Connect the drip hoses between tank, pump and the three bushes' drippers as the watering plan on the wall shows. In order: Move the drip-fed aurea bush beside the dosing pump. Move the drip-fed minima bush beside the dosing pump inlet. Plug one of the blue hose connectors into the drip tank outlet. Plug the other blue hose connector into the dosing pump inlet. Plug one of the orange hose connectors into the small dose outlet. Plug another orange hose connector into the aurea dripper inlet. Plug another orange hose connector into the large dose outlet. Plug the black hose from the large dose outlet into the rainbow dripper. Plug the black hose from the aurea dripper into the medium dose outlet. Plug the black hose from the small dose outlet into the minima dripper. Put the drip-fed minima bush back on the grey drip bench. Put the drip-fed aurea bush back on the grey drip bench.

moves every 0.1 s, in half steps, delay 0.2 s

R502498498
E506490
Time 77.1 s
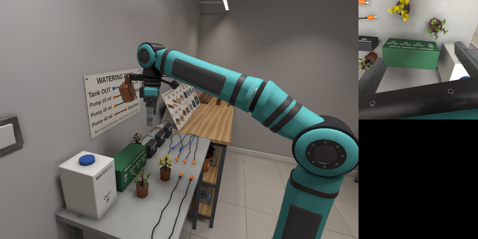C521 R477564417500600500503500400110

E520469
E534449
E537443
E527458
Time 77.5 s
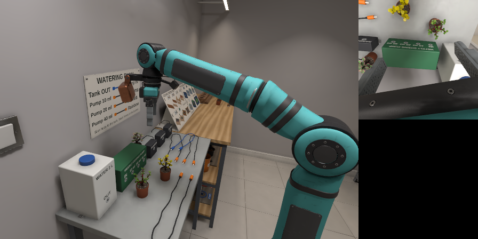C521 R477564417500600500503500400110

hold
hold
hold
hold
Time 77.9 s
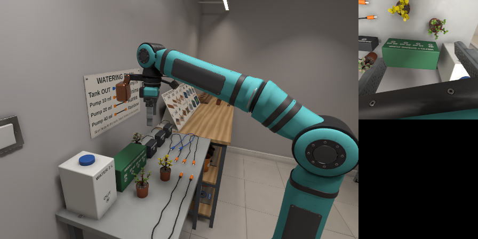C521 R477564417500600500503500400110

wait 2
R524504507500504510500
R550512515499508520500
R583522528501514532500
R604528535502518540500
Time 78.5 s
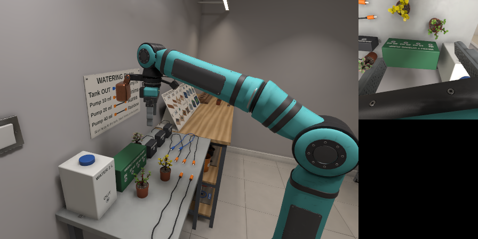C521 R477565417500600500503500400110

R615534540505520544500
R620536543506522546500
R616536543507520544500
R611534540509520543500
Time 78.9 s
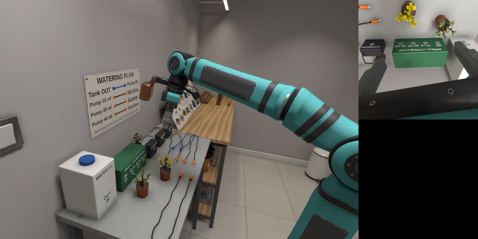C521 R494570423477597501492499400110

R607534540510520539500
R604532537511520539500
R597530536509518535500
R583524532509514531500
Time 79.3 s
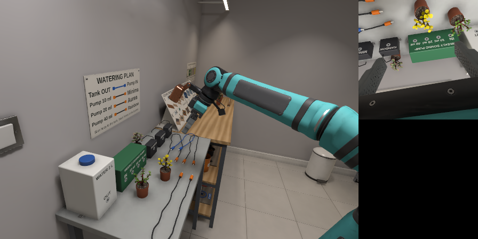C521 R514576431452587509480499402110

R564520525507512521500
R537512514505506511500
hold
hold
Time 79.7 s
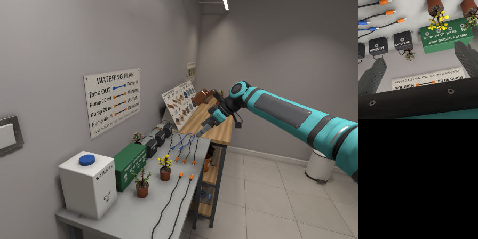C521 R528581436438576517472499404110

hold
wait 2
R504496501
hold
hold
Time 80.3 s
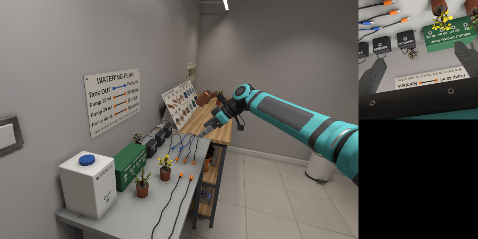C521 R531582437436574520470500405110

hold
R489522493501500504466
R474550483503500510500
R454584472505500515500
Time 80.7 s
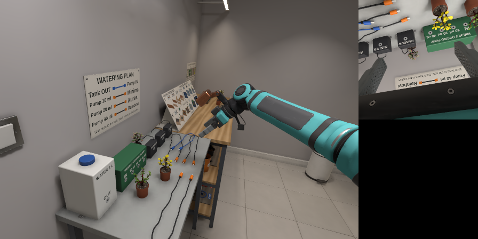C521 R531582437436574520470500405110

R442604468506500519500
R433618466506500521500
R432624462507498521500
R431624461506498521500
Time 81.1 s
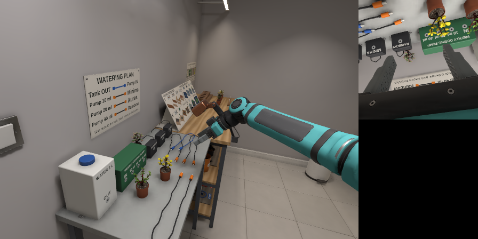C521 R525592434432570521470500404076

R435620464506498521500
R445602469506500519500
R458580477505500515500
R477546486
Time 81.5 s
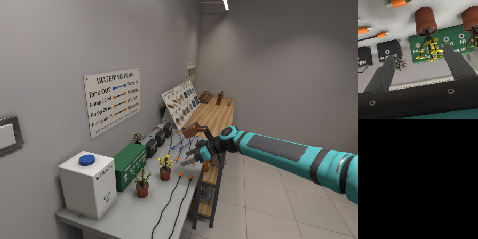C521 R512614428423560523471500404076

R490520495
R499504498
hold
hold
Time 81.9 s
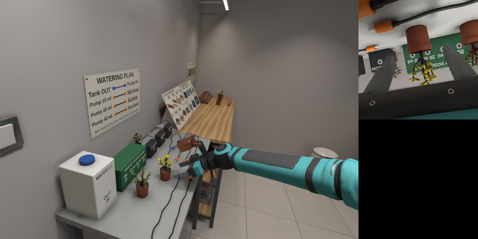C521 R505627424419553525471500404076

R481506506
R460516512
R443524519
R439526520
R443524519
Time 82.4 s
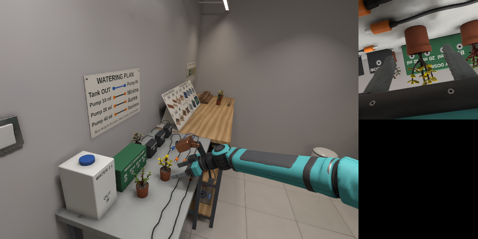C521 R502628424419553525471500404076

R452520514
R471512509
R489504503
hold
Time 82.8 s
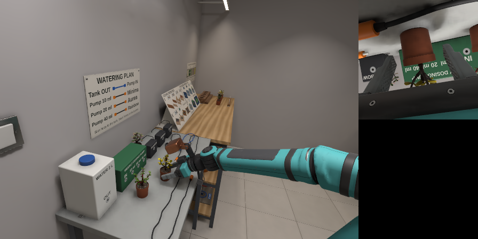C521 R491633428419553524471500404076

hold
R500498500500500500463
hold
hold
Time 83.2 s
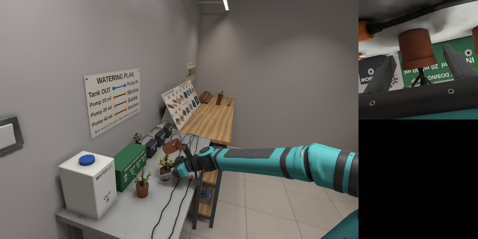C521 R490634428419553524471500404076

hold
R502492499
R502470499
R498440501
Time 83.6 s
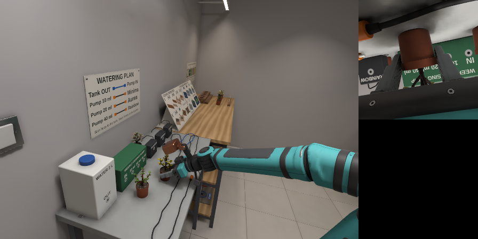C521 R489634428419553524471500404051

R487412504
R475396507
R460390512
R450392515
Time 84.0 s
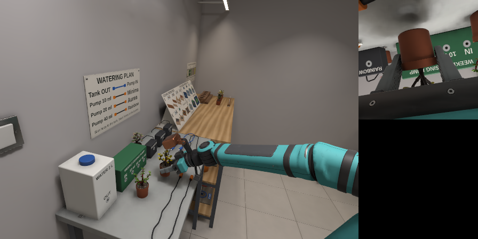C521 R489626429419553524471500404051

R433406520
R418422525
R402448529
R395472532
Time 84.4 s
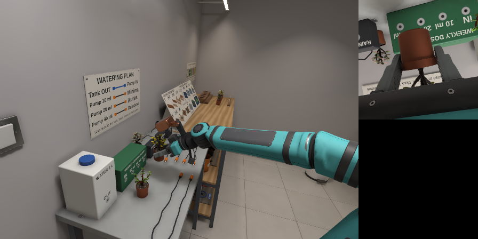C521 R480607431419554524471500404051

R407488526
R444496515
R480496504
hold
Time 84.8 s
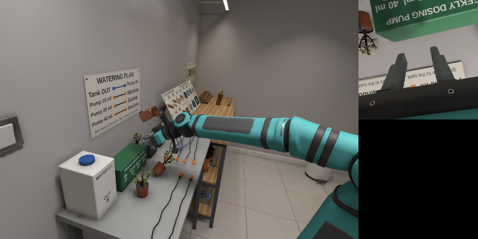C521 R462601437419554524471500404039

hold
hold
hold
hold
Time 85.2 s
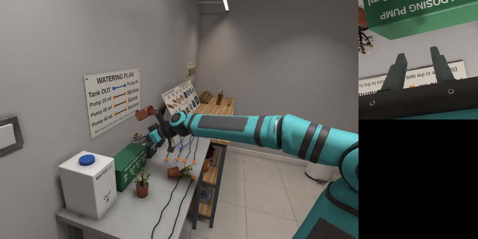C521 R459601437419553524471500404039

R525494493499500498537
R550492485498500494500
R584488473498500492500
R607488466497500490500
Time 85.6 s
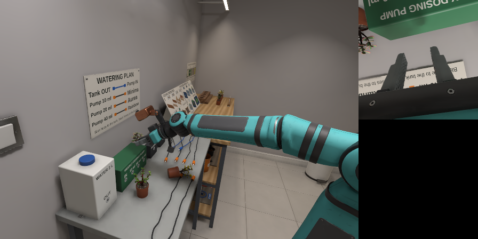C521 R459601437419553524471500404042

R620488462497500489500
R627488462496500487500
R628488462495500485500
R630488461495500485500
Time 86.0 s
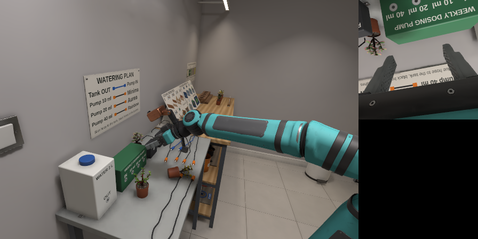C521 R476599432422558523471500404076

R628488462495500485500
R621490464496500487500
R600492470497500488500
R577492477497500490500
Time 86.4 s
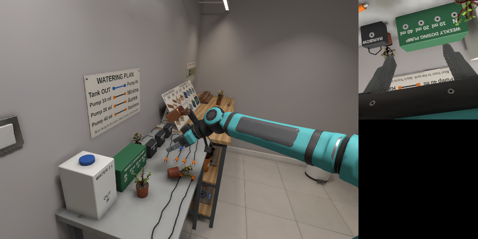C521 R499597425427565522472500404076

R547496488
hold
hold
hold
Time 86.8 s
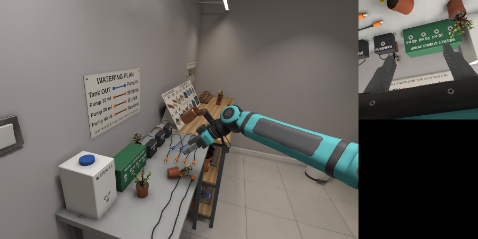C521 R514596421430569521472500404076

hold
hold
hold
R501502504498510494500
R500508506495524489500
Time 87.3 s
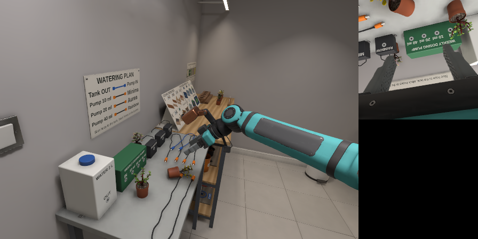C521 R515596421431569521472500404076

R499514509492538481500
R498516511490548478500
R497516514488556477500
R497516515483558477500
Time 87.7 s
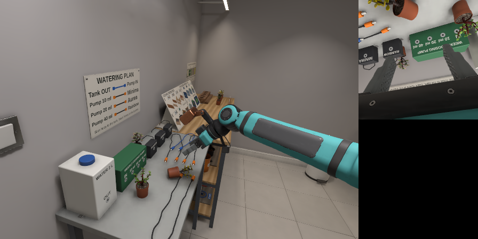C521 R514597421436573525463500407076

R495518515481560479500
R497518515481560479500
R497520514479560481500
R498520511478558483500
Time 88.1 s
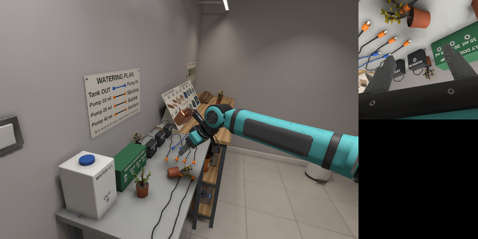C521 R514601424461584536431499427076

R499520512475558487500
R498520511472558488500
R499520511471560491500
R498520510471560492500
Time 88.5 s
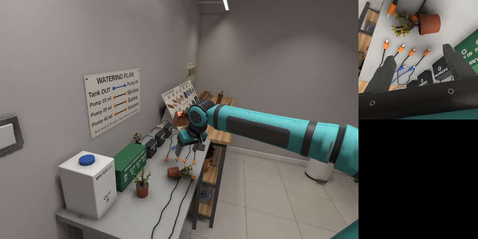C521 R513605426483592534410500457076

R499518510472558495500
R498518510472558498500
R497518508470558502500
R498520508470558505500
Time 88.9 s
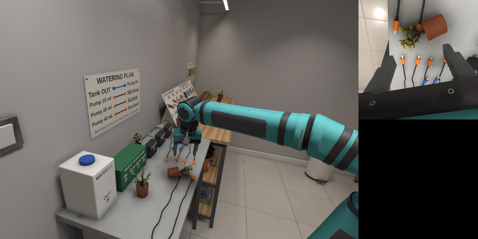C521 R512608428498598521400500493076

R497518506471558507500
R497518507473558508500
R496518508474558510500
R499518507475558513500
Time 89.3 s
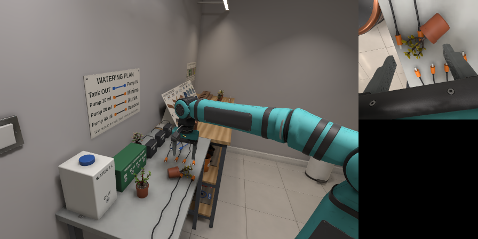C521 R511612430500600502404499530076

R497518506475558518500
R496518505477558520500
R497518505481558520500
R496518507482558522500
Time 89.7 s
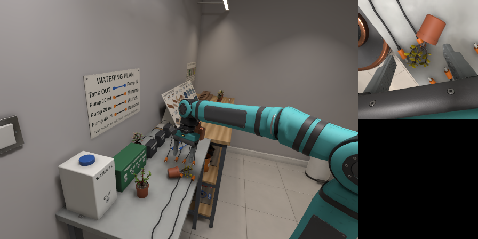C521 R510616431490599488422500562076

R495516506485556524500
R495516506488554523500
R497514505490546520500
R496510503494536517500
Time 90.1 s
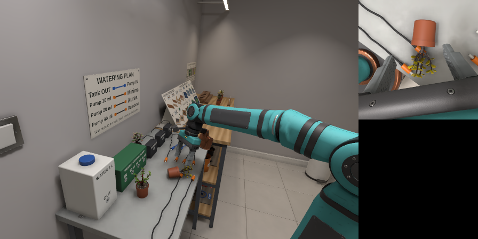C521 R509620433471594483449500586076

R499504502496522511500
R500500500
hold
hold
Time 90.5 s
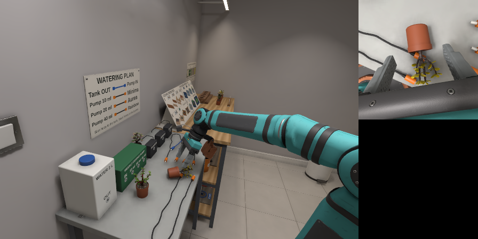C521 R508622434458590487471500596076

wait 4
R501498496
hold
hold
hold
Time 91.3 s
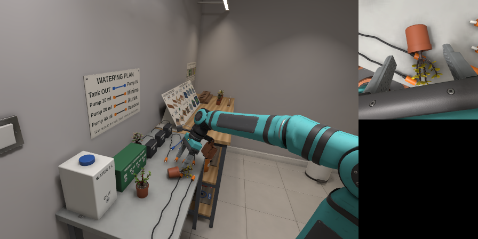C521 R508622434457589487472501596076

R497518497502500501500
R489540495502500499500
R483558493
R483560493
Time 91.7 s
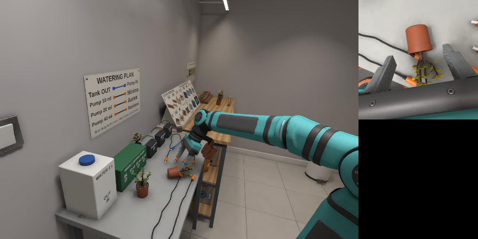C521 R508624433457589487472500596076

R485558494
R487550494
R491532495501500498500
hold
